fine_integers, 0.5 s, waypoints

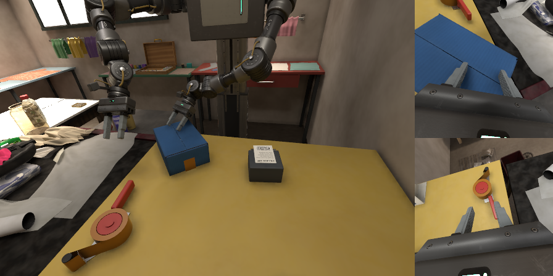R 736 -263 1058, 68 7 -73, 1 -100 -8, 45. L 427 -206 919, 66 -40 -63, -52 -85 0, 70. Base. Camera 1167 187 1366, -80 -25 -54, -25 97 -8
73558,-26259,105796,-28525,248,-11125,4500,42689,-20642,91943,25490,-7156,12054,6998,0,0,0

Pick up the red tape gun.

75678,-26897,106278,-28231,-1639,-12523,4500,42770,-20557,91336,25579,-7202,11917,7000,-20,0,1
